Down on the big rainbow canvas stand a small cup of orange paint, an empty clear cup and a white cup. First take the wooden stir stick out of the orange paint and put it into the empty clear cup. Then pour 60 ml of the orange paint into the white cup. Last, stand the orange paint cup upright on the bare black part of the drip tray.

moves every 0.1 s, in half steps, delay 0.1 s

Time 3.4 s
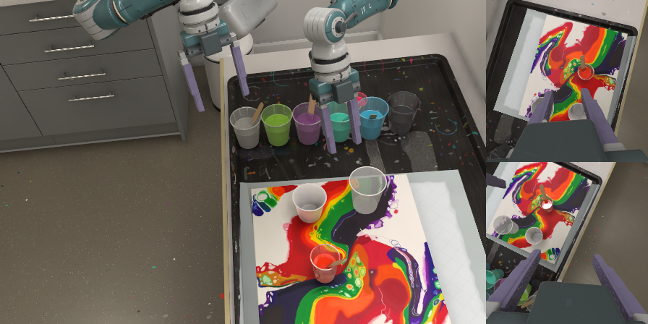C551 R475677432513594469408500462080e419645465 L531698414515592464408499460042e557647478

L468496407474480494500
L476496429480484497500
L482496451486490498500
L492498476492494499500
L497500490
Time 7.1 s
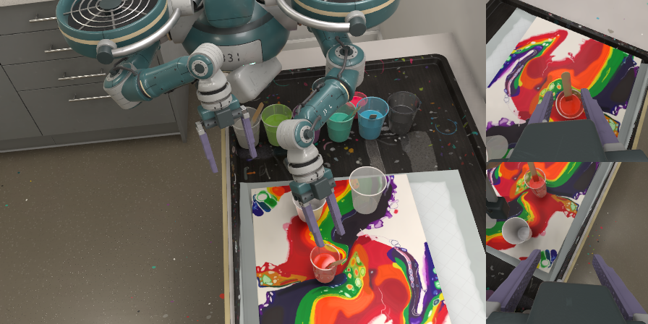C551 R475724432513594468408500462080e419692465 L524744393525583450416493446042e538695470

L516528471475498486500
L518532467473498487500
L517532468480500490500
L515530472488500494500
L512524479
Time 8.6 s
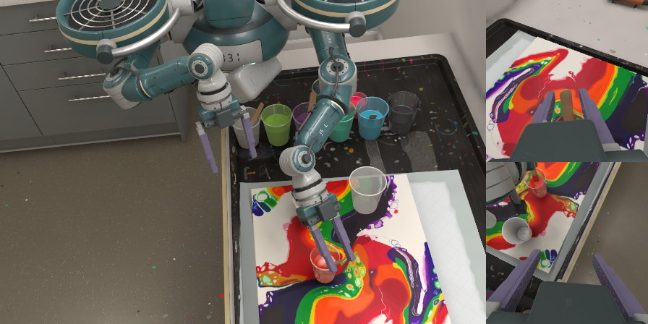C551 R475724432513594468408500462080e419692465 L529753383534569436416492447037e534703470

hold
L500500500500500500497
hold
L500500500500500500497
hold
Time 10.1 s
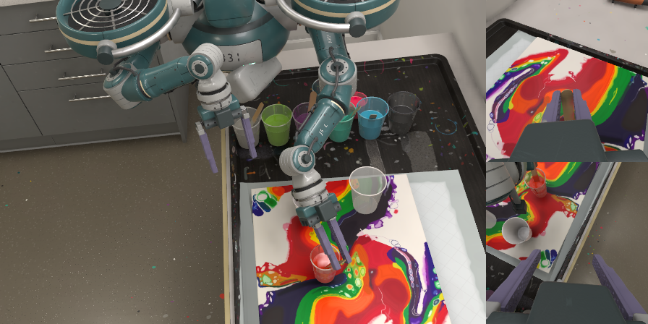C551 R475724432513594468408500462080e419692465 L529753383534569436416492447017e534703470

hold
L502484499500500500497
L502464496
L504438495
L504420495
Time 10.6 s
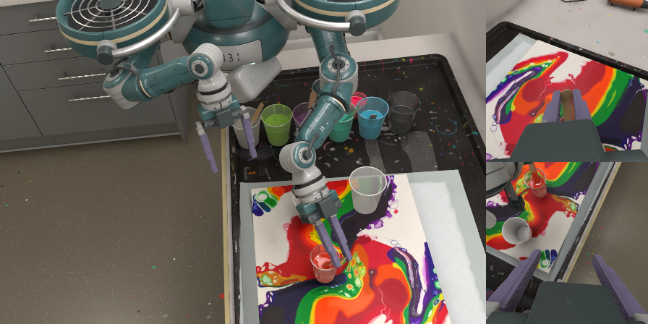C551 R475724432513594468408500462080e419692465 L529749382534569436416492447017e534702470

L506406495500502500500
L508406497500506500500
L509426513500518500500e555462515
L511452532500530500500e588470526
L514472544500536500500
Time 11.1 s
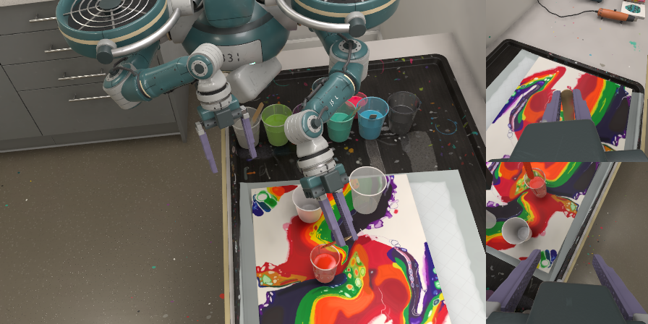C551 R475724432513594468408500461080e419692465 L531728383528568433412492454017e540692471

L512484548500540500500
L510488547498542501500
L510490547500542500500
L511492549500540500500
L509494550500540500500
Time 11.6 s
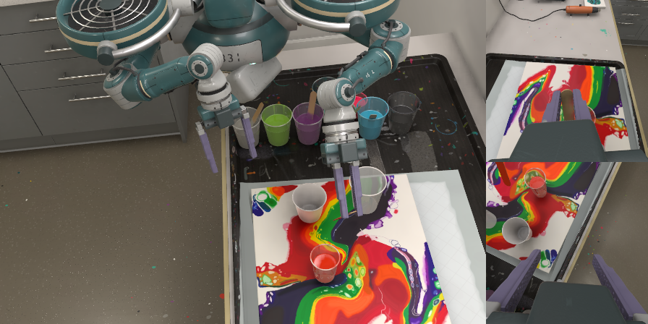C551 R475724432513594468408500461080e419692465 L534724395505568427401492486017e562690482

L509496550500542500500
L509498550500542500500
L511498549500542500500
L510502552500540500500
L510502552500540500500
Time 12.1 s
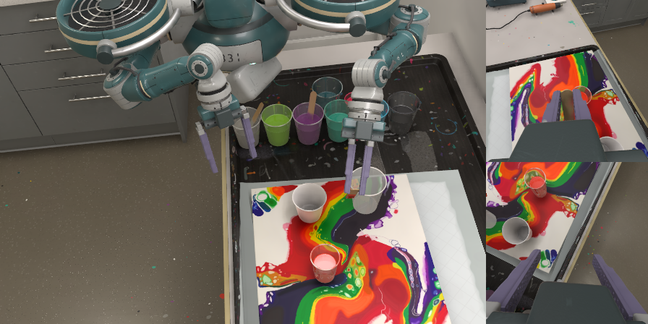C551 R475724432513594468408500461080e419692465 L537723409477567430403492524017e577692498

L510504552500542500500
L512504551498542501500
L512508551500540500500
L510506552500540500500
L508506549500538500500
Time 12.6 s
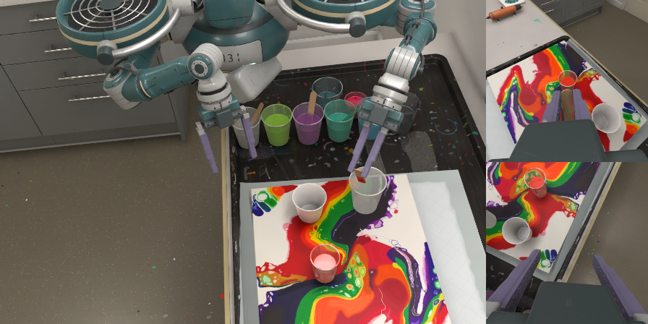C551 R475724432513594468408500461080e419692465 L539724420456567440415492553017e582694508

L508504539498530501500
L507504527500520500500
L503502515500512500500
hold
hold
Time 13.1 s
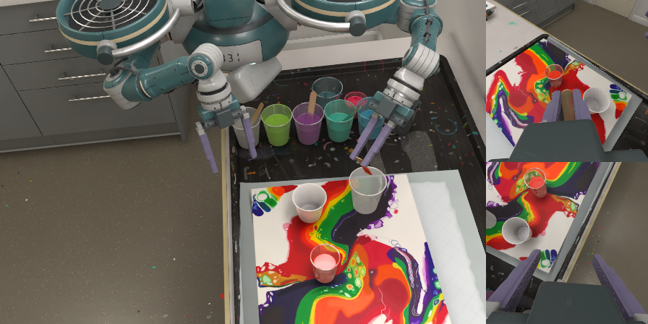C551 R475724432513594468408500462080e419692465 L541724428445566449427492568017e583695512

hold
hold
hold
hold
hold
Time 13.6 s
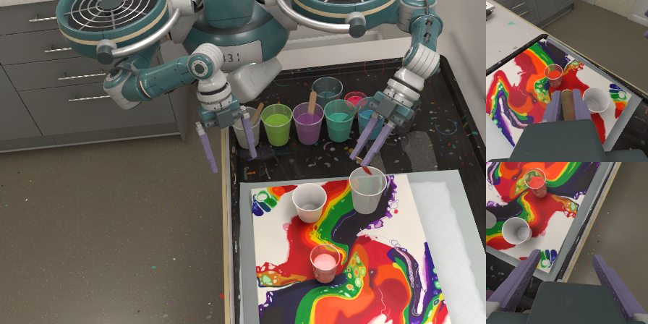C551 R475724432513594468408500462080e419692465 L541724428445566449427492568017e583695512

L501518502
L502538503
L504564505
L504578505
L505584506
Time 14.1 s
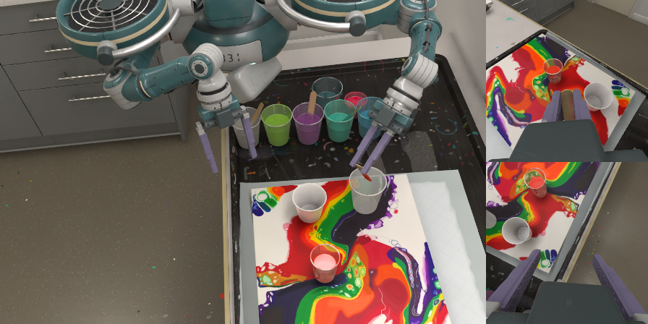C551 R475724432513594468408500462080e419692465 L541733428445566449427492568017e584696513

L505578506
L504566505
L501554502e499504496
L501538502
L502524499499500498521
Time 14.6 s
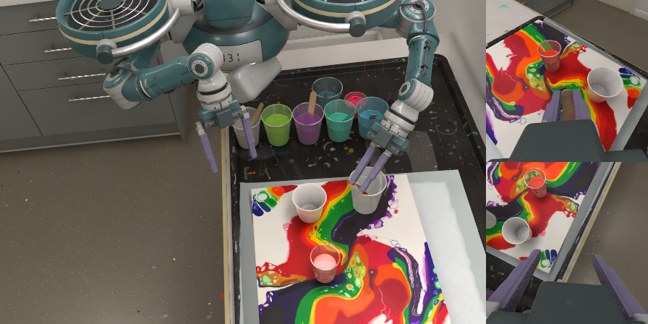C551 R475724432513594468408500461080e419692465 L542750429445566449427492568017e584700514

L500516500
hold
L500500500
hold
hold
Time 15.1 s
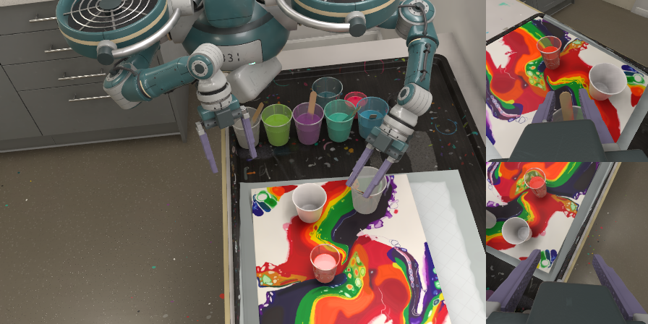C551 R475724432513594468408500462080e419692465 L542753429445566449427493568038e583700513

hold
hold
L504488505
L509474509500498500540
L512456506503494498540
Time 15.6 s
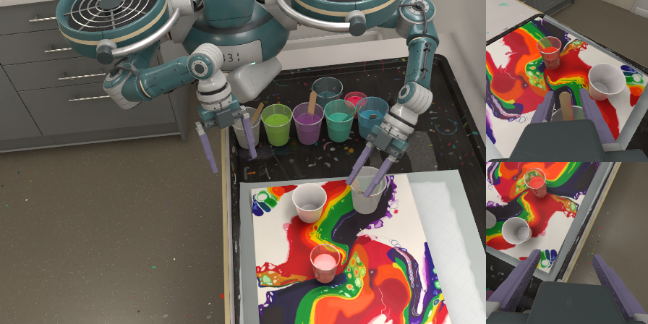C551 R475724432513594468408500462080e419692465 L542751430445566449427493568038e584700513

L507448500508488497540
L488464479511480492537
L471492459516474488500
L459512446518470487500
L456518443516470488500
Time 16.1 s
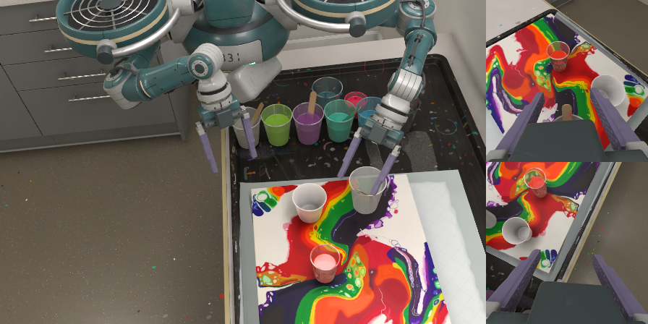C551 R475724432513594468408500462080e419692465 L540744425457574448418492556075e583697511

L457522444516468488500
L457528444516468488500
L457536444518468487500
L457542447516468488500
L459544450516470488500
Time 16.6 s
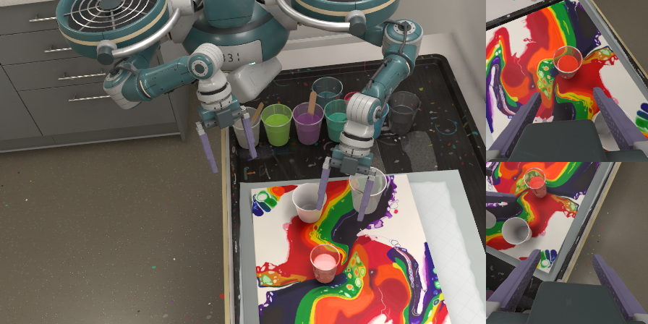C551 R475724432513594468408500462080e419692465 L529751411479585452405495532080e572697490

L463542455515472489500
L473534465511478492500
L481524477508486494500
L492512489
L498504497500498497500
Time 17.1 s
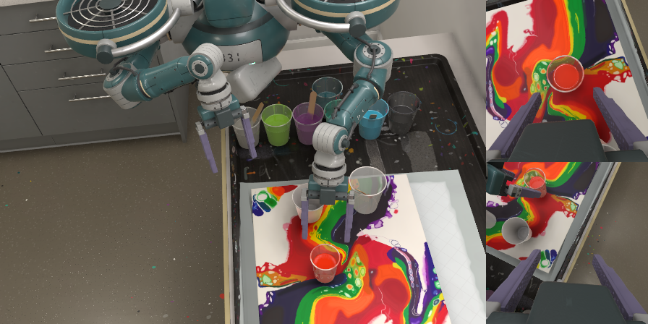C551 R475724432513594468408500462080e419692465 L522759402494591458401500514080e554699476

L500502500
hold
hold
hold
hold
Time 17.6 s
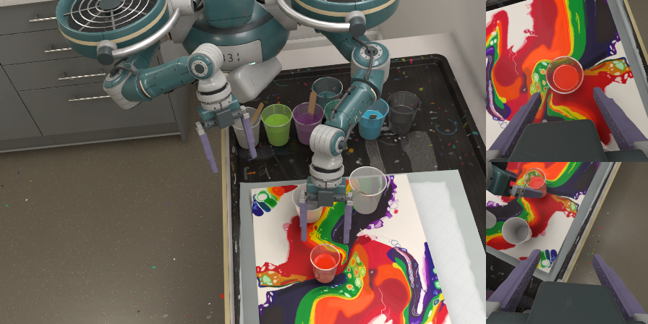C551 R475724432513594468408500462080e419692465 L521760402495591458401501513080e552699475

hold
hold
hold
hold
hold
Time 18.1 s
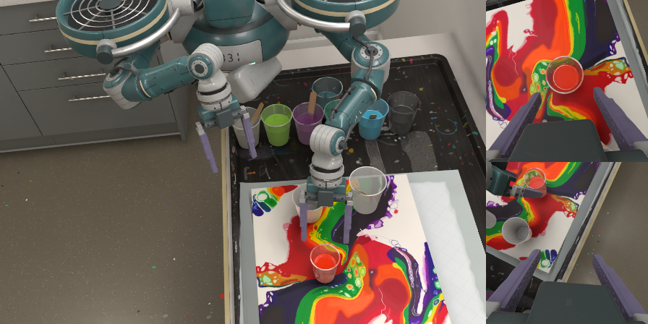C551 R475724432513594468408500462080e419692465 L521760402495591458401501513080e552699475

hold
hold
hold
hold
hold
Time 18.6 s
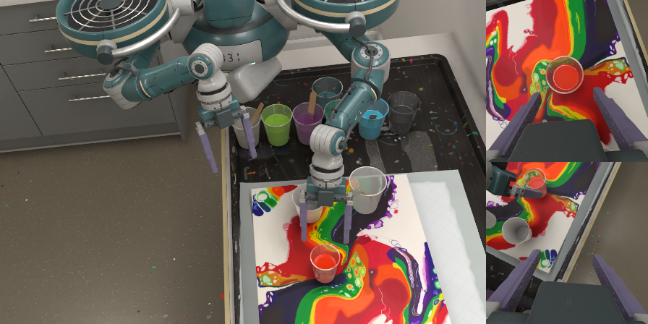C551 R475724432513594468408500462080e419692465 L521760402495591458401501513080e552699475

hold
hold
hold
hold
hold
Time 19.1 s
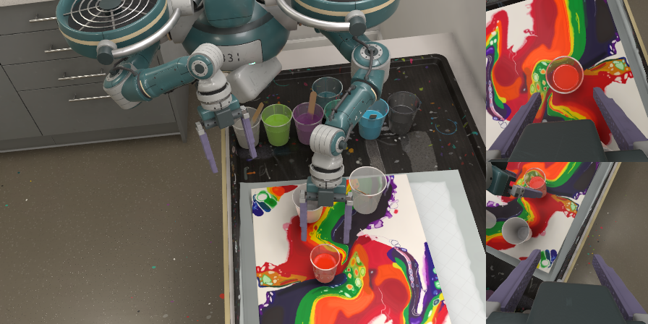C551 R475724432513594468408500462080e419692465 L521760402495591458401501513080e552699475

hold
hold
hold
hold
hold
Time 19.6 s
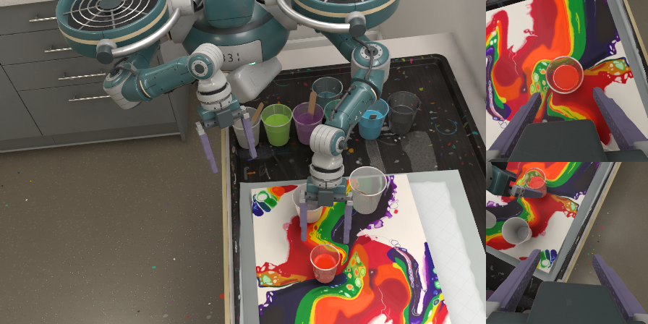C551 R475724432513594468408500462080e419692465 L521760402495591458401501513080e552699475

hold
hold
hold
hold
hold
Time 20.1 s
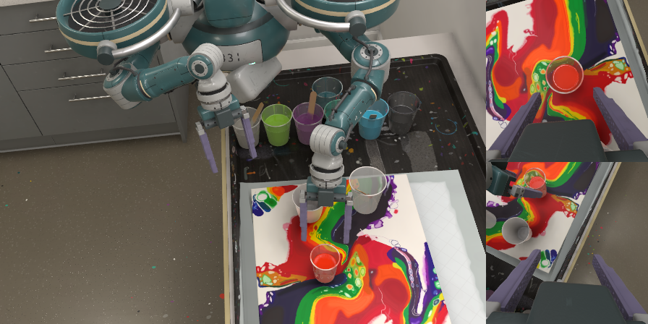C551 R475724432513594468408500462080e419692465 L521760402495591458401501513080e552699475

hold
hold
hold
hold
hold
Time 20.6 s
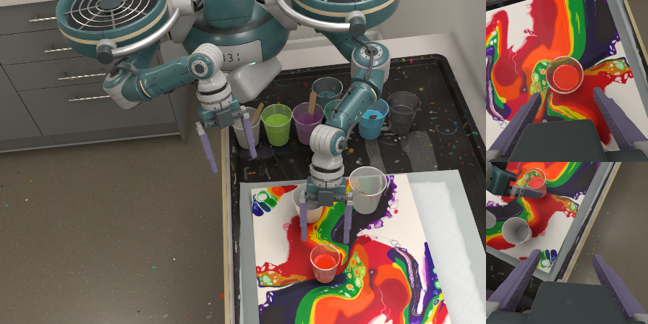C551 R475724432513594468408500462080e419692465 L521760402495591458401501513080e552699475

hold
hold
hold
hold
L500516490491500501500
